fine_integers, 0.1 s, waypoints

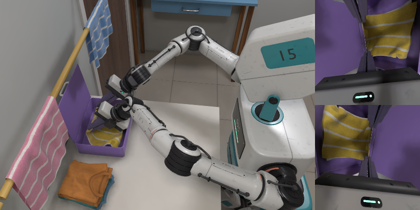R 690 -207 107, 73 3 -68, 69 -5 73, 3. L 698 -82 106, 71 -12 -69, -69 5 -72, 2. Base. Camera 383 634 1054, 4 -67 -74, -100 -6 0
68977,-20716,10651,17830,17228,7975,327,69835,-8189,10616,-16845,18602,-8448,212,0,0,0

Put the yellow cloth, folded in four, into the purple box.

67480,-20808,9151,18167,17563,7540,570,68338,-8281,9116,-17574,19182,-7596,175,0,1,2
